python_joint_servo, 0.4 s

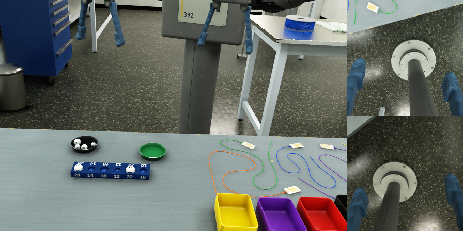R joints 102 59 -84 122 -120 125 -152, 419 -257 224, 0 0 -100, -13 -99 0, 124. L joints 111 38 -90 120 -106 113 -142, 399 118 245, 0 0 -100, -13 -99 0, 124. Camera 1300 179 480, -86 -19 -47, -24 97 6
right.servo_j([1.781, 1.024, -1.462, 2.121, -2.093, 2.189, -2.658])
right.gripper.move(0.124)
left.servo_j([1.942, 0.665, -1.573, 2.096, -1.856, 1.980, -2.480])
left.gripper.move(0.124)

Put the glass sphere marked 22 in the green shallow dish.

right.servo_j([1.763, 0.988, -1.463, 2.092, -2.109, 2.167, -2.633])
right.gripper.move(0.084)
